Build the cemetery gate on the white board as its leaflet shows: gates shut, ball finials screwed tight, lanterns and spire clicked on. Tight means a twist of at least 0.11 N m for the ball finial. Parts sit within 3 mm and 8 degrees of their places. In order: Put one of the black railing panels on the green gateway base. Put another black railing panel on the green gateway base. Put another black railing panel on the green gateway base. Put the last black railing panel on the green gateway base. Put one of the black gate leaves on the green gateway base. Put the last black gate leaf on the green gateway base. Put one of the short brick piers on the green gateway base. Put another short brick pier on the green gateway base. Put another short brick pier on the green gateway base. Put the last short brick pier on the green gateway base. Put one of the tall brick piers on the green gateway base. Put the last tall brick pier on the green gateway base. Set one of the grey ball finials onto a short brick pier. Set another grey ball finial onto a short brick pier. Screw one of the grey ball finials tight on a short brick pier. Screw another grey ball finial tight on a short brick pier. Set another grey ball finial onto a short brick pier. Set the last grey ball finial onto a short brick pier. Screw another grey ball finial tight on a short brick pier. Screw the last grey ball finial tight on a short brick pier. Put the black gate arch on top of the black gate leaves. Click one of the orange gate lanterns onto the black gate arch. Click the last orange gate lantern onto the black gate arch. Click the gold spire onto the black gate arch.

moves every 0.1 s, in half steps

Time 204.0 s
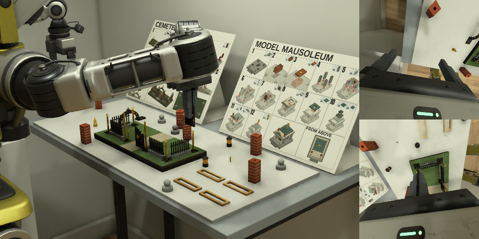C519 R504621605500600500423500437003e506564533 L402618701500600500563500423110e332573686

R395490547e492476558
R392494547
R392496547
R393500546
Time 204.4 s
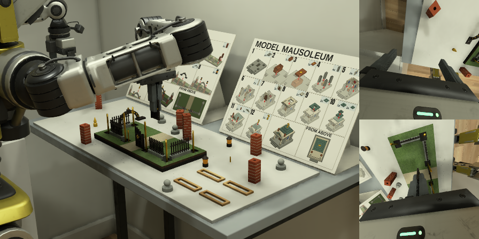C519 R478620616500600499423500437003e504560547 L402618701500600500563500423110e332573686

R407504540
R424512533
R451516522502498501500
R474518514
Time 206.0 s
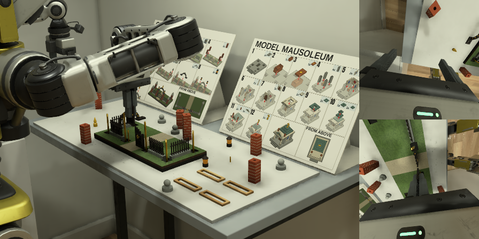C519 R463627623500600499423499437003e499561562 L402618701500600500563500423110e332573686

R500526500
R500526500
R500522500
R498520499
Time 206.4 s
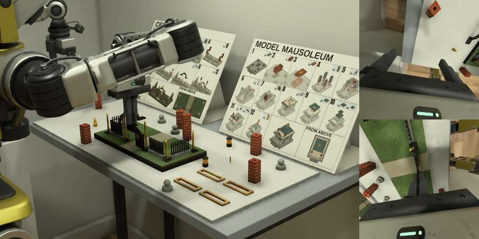C519 R463632623500600500423500437003e500563562 L402618701500600500563500423110e332573686

R501524498
R501530498
R501534498
R501530498
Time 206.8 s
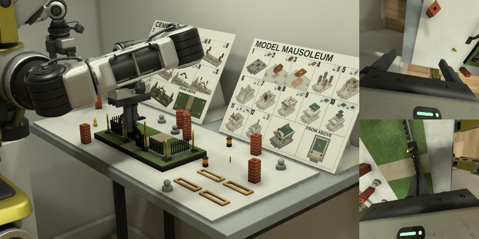C519 R463638623500600500423500437003e500566563 L402618701500600500563500423110e332573686

R501520498
hold
hold
hold
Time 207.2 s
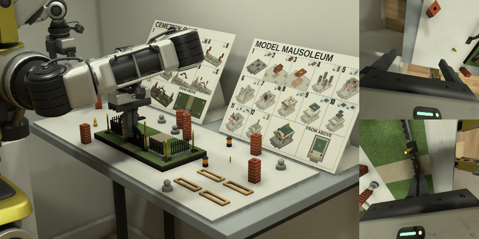C519 R463640623500600500423500437003e500568564 L402618701500600500563500423110e332573686

R501500498500500500512
hold
hold
hold
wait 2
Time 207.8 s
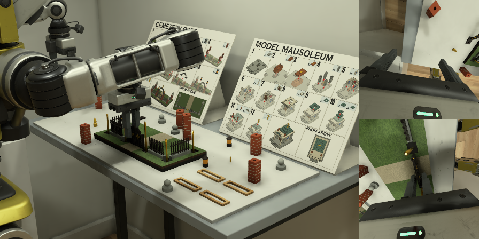C519 R463640622500600500423500437015e500568563 L402618701500600500563500423110e332573686

R500488500500500500525 L505500489499500502460
R500474500 L511500474499500502460
R502456501 L522500447500498500460
R504444501 L530500424500496500470
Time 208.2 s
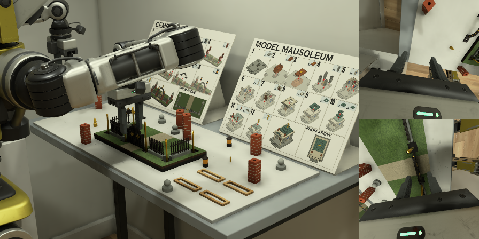C519 R463635623500600500423500437040e500565563 L405618695500600500564500423058e334572687

R519444496 L538500405500496500500
R542456492500498500500 L542502393500496500500
R571468488 L544506387500494500500e559468514
R593476484500498500500 L545508388498494499500
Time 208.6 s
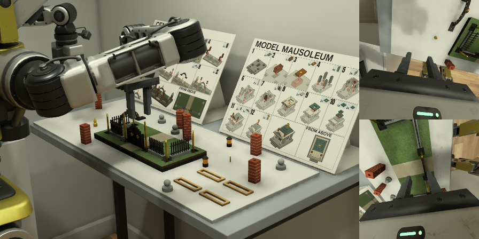C519 R472625621500600500423500436040e502562556 L414618673500600501567501425040e344568690

R607484482500496500500 L545512388498494499500
R610492481500494500500e513504453 L544518390
R613496480 L541524397500496500500
R615498482499496497500 L537532407500496500500
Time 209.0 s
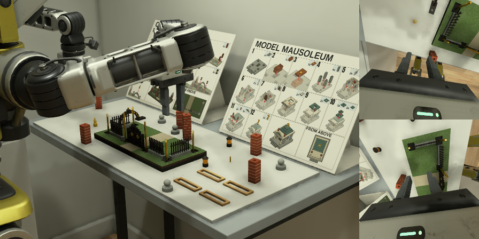C519 R495623617499600500425499434040e505563546 L423622650499600501569501428040e364562691

R613502480498494499500 L530542424498496499500
R613502480500494500500 L523546445
R613504480501496498500 L513540467
R613508480501496498500 L506532485e522506496
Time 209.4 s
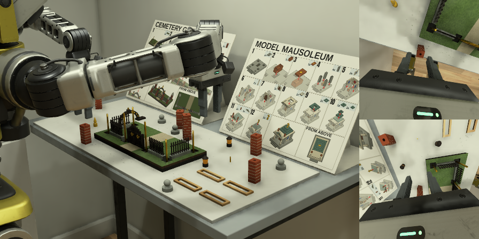C519 R520623613499600500428500431040e506566542 L428631637499600500570501429040e380563689

R610514481498496499500 L502518497
R605522482498496499500
R587530487501496498500
R567536490
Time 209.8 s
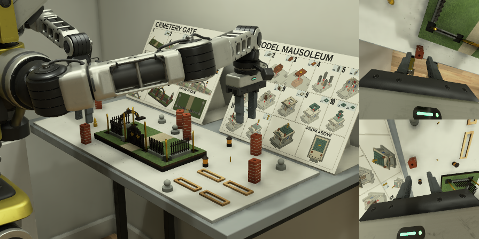C519 R542627609499600500430499429040e506571547 L428633637500600500570500429040e381563689

R539534496
R517528500
R504516501
hold
